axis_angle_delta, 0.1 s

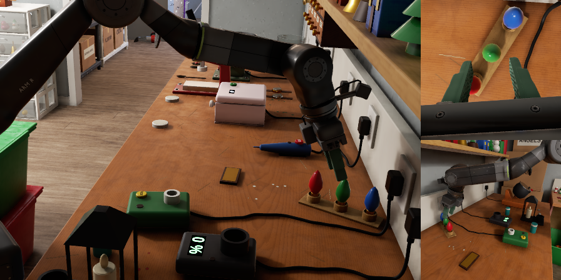R 711 -415 99, 30 -22 -93, -59 -81 0, 44. Camera -56 -940 512, 59 71 -38, 78 -63 4

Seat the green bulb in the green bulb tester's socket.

position: 0.2 -0.1 -0.6
